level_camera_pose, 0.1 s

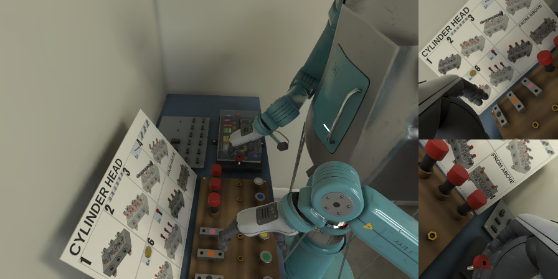R 99 591 617, 1 99 17, -100 0 7, 9, tips 15 30 124, 16 64 125, 7 45 63. L 89 501 266, 3 100 0, 100 -3 -8, 96, tips 15 12 123, 21 -106 124, 4 -106 125. Base. Camera 647, 0 64 77, 100 0 0
R525648404501599517400500507009t500500500i500500500m500500500 L522625317503600500600497492096t500500500i500500500m500500500 B500500500

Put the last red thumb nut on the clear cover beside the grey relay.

R525648404501599517400500507000t501512497i502488497 L522625316
